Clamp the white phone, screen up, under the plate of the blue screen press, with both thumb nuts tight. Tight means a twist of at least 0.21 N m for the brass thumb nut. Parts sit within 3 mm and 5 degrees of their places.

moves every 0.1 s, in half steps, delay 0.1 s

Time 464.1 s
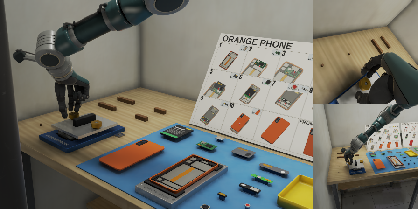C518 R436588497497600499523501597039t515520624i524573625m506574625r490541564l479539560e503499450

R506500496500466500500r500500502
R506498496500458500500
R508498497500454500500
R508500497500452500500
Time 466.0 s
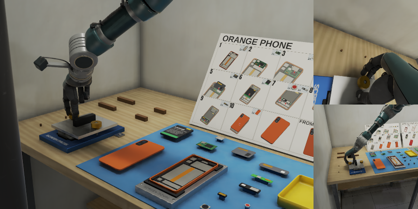C518 R439590497498600497461502592028t515526624i524568625m506569626r490541566l479539560e511490449

Rt501513495i498496498m500494496r500500497l500500498
Rt503527488i497490495m499488493l501500497
Rt503529488i498486495m499485493r500500497
Rt503529488i498482494m499481493r500500497l501501497
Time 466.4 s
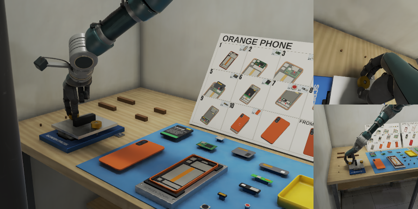C518 R439590496498600497461502592022t515531623i523567625m506568625r490540564l479539558e511490449

hold
Rr500500497l500500498
Rr500500497l500500498
hold
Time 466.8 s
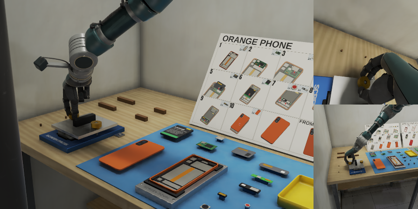C518 R439590497498600497461502592020t514531623i524566624m505567625r491540561l479540555e511490449

Rt505530487m501483493r499501497l500501498
hold
hold
R500498496500510500500r500501499l500501498
R500498496500524500500
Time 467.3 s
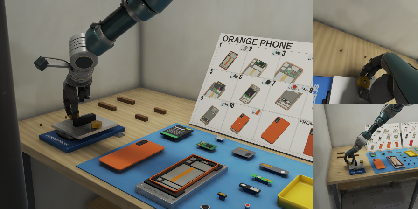C518 R439590497498600498461502592021t515531623i524566625m506567625r490541557l479540552e511490449

R498498495500532500500e490512503
R498498495500536500500i497484495r500501499
R500498496500536500500
R500498496500536500500
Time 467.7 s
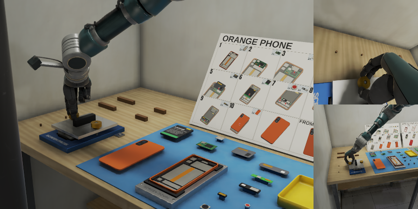C518 R439590497498600498479502598021t514531623i524565624m507568625r490542557l478541551e509492449

R501498496501534498500t505529488m498481492
R501498496501534498500
R503498497498536499500
R506498496498536499500
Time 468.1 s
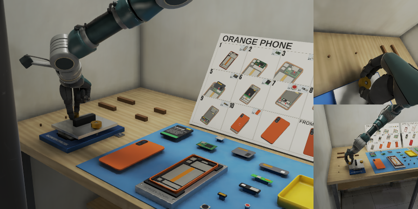C518 R438590497498600498502502600018t512532623i524563624m506568626r490543556l478541551e506497449

R506498496501530498500t509528488i498488496m500480491
R506498496501522498500
R506498496499516497500
R504498495498514499500
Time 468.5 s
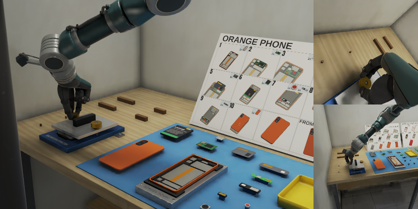C518 R438590497498600498521502598018t512532623i524562624m508569626r490543556l478541551e504500449

R504498495500514500500
R507498494500514500500t510528488m497478491
R500498496500498500500
hold
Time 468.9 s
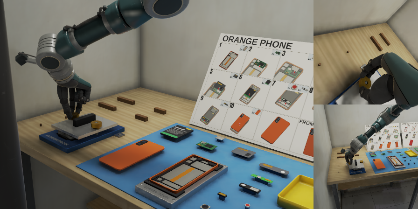C518 R438590497497600498529502596018t512532623i524562624m508569626r490543556l478541551e502501449

R501498496t511528488
R501498496
hold
R499498497500500500500
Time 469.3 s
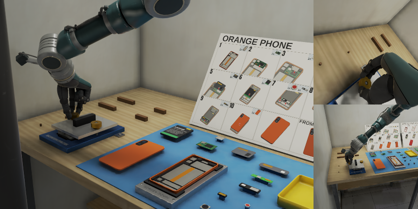C518 R438590497497600498525502597018t515532623i524562624m506568626r490543556l478541551e503501449

hold
hold
hold
Rt506525490i498490497m499482492
